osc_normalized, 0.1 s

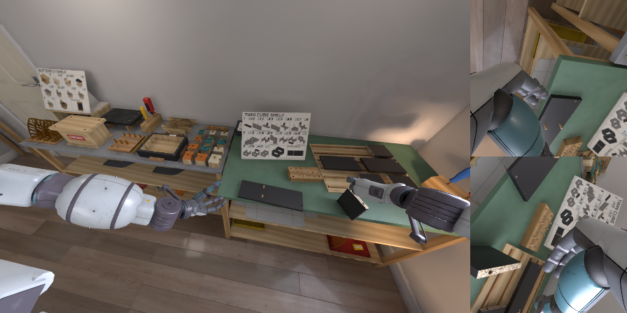R 576 -453 224, 66 -52 -54, 43 85 -29, 40, tips 22 28 153, 30 88 154, 6 89 154. L 498 145 144, 74 -67 0, 0 0 100, 119, tips 22 13 152, 30 -129 154, 5 -130 154. Base. Camera 130 14 754, 70 12 -71, 17 -99 0

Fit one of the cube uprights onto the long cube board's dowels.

[0.002, -0.007, -0.031, 0.030, 0.071, 0.062, 0.28, 0.000, 0.010, 0.002, 0.000, 0.000, 0.000, 0.000, 0.000, 0.000, 0.000, 0.000, 0.000, 0.000, 0.000, 0.000, -1.00, 0.000, 0.000, 0.000, 0.000, 0.000, 0.000, 0.000, 0.000, 0.000, 0.000, 0.000, 0.000]
